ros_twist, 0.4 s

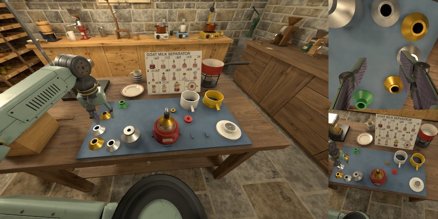R 606 247 134, 2 0 -100, -27 96 -1, 56. Base. Head -5 45. Camera 237 -7 529, 70 -6 -71, -9 -100 0

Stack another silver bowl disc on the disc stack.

twist: {linear: {x: 0.021, y: 0.158, z: -0.067}, angular: {x: 0.00, y: 0.04, z: 0.00}}
gripper: {position: 0.056}
cmd_vel: {linear: {x: 0.000, y: 0.000}, angular: {z: 0.000}}
head: {pan: 0.00, tilt: 0.00}
